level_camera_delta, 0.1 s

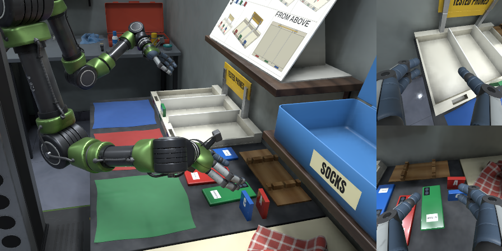R 132 518 710, 79 57 22, 27 1 -96, 73, tips 0 -46 145, 12 45 147, -12 44 147. L -64 480 1439, 76 63 -13, -14 -4 -99, 75, tips 0 47 146, 12 -46 147, -12 -46 147. Base. Camera 625, 2 47 88, 100 -3 0

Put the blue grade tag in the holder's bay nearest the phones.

R523513467499501500501t500501501i500500500m500500500 L500500500500500500501t500500500i500499500m500499500
